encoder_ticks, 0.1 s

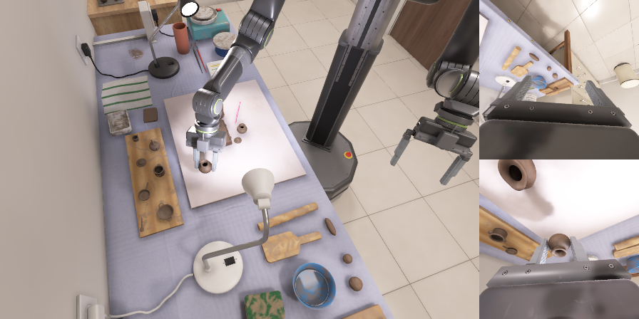R joints 28 13 54 20 -60 -18, 643 -285 831, 39 10 -91, -26 97 0, 44. L joints 4 6 120 5 -93 4, 484 255 983, 50 0 -87, 0 100 0, 110. Torso joints 869. Camera 1001 3 1558, -49 -23 -84, -45 89 1
2372,2192,2667,2278,1368,1839,44,2088,2119,3413,2107,989,2094,110,869

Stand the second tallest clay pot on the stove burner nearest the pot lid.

2296,2200,2793,2278,1320,1853,42,2087,2119,3414,2107,989,2093,110,869
